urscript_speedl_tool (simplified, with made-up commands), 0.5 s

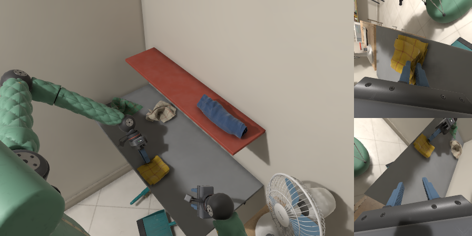R 70 1006 522, -35 76 55, 2 -58 82, 49. L -151 1133 791, 45 68 -58, -42 73 53, 14. Base. Camera 1164, 0 72 69, 100 0 0

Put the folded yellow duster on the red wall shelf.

right: speedl(in_tool([0.000, 0.000, 0.000, 0.00, 0.00, 0.00]), a=5)
right: rq_move(142)
left: speedl(in_tool([-0.001, 0.013, -0.061, -0.21, 0.00, -0.01]), a=5)
left: rq_move(185)
set_base([0.000, 0.000, 0.000])
